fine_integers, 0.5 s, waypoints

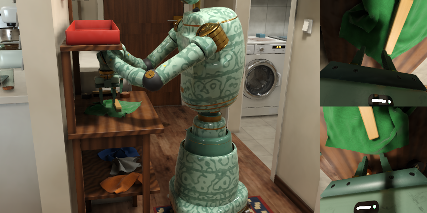R 485 -115 841, 6 1 -100, 100 2 6, 34. L 537 58 840, 1 0 -100, -100 -4 -1, 47. Base. Camera 572 1622 1324, -17 -93 -31, -98 18 0
48531,-11533,84071,21666,22209,758,3431,53662,5839,84018,-22648,21755,-131,4684,0,0,0

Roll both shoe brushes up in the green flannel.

41416,-10326,84099,20925,22996,634,3131,48909,6324,83237,-23167,21208,-46,4684,7,-6,-1
